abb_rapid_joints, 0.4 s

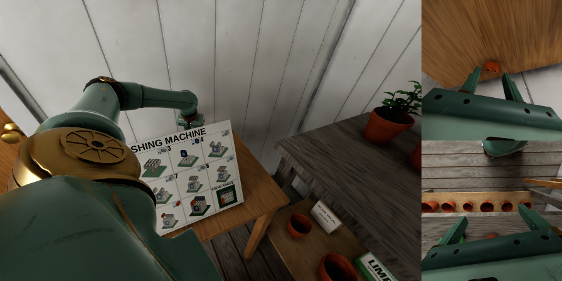R joints 109 53 -94 118 -119 110 -151, 430 -227 1017, 0 0 -100, 0 100 0, 110. L joints 59 80 -76 73 97 -61 57, 434 649 812, 19 18 -96, -68 73 0, 47. Torso joints 305. Base. Head 55 42. Camera 127 69 1348, 43 61 -67, 82 -57 0
T_ROB_R: MoveAbsJ [108.6,53.3,-94.3,117.9,-118.5,110.3,-151.2], vmax, fine, tool0;
T_ROB_R: g_MoveTo 110.0;
T_ROB_L: MoveAbsJ [58.9,79.9,-75.7,72.5,96.7,-61.1,56.7], vmax, fine, tool0;
T_ROB_L: g_MoveTo 47.1;
Set_torso [305.2];
Set_base [0.0,0.0,0.0];
Set_head [54.9,41.9];

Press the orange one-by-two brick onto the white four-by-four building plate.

T_ROB_R: MoveAbsJ [108.6,53.3,-94.3,118.0,-118.5,110.3,-151.2], vmax, fine, tool0;
T_ROB_L: MoveAbsJ [57.7,77.1,-76.1,68.8,95.6,-59.2,58.1], vmax, fine, tool0;
T_ROB_L: g_MoveTo 50.1;
Set_base [0.2,-0.1,0.0];
